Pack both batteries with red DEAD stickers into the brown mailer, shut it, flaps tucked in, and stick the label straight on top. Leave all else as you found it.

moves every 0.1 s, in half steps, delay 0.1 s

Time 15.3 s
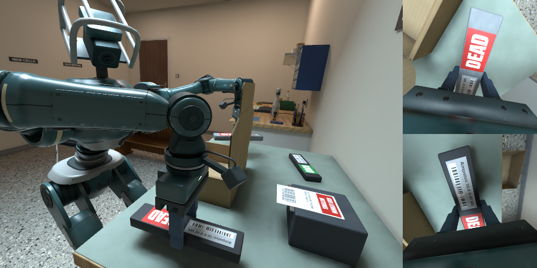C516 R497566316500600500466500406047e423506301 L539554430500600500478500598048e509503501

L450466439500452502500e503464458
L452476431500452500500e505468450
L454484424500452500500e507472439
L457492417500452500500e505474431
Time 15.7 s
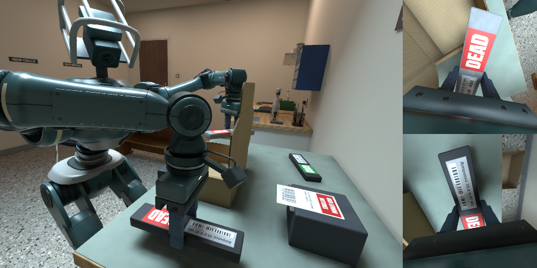C516 R497566316500600500466500406047e423506301 L530550417500600500450500586048e510496490

L458494413500452500500e504476425
L458498411500452500500e501480422
L458502411498452500500e496482419
L460506411498452500500e492484416
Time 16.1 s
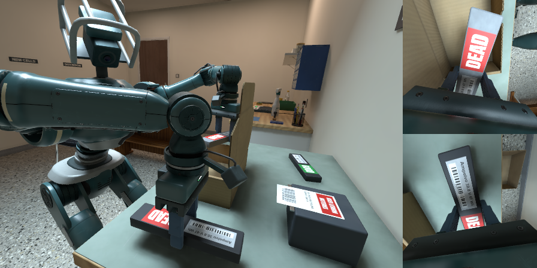C516 R497566316500600500466500406047e423506301 L520550396500600500420499560048e511492473

L460506413498454500500
L467504425500462498500
L476502446500472498500
L488500472498484500500
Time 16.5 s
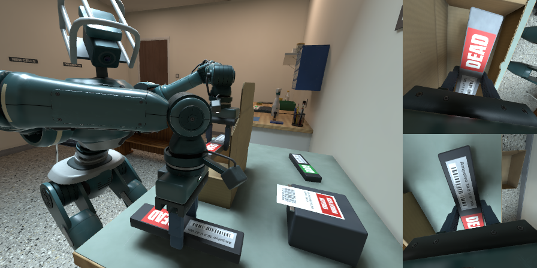C516 R497566316500600500466500406047e423506301 L514551383500600501408500540048e509490458

hold
hold
hold
L499516504
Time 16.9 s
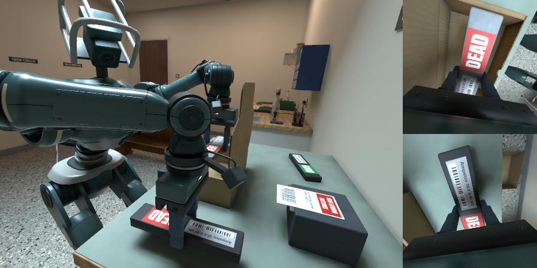C516 R497566316500600500466500406047e423506301 L514552382500600500407500537048e508490457

L497536507498502500500
L499562506
L500574502
L500578502
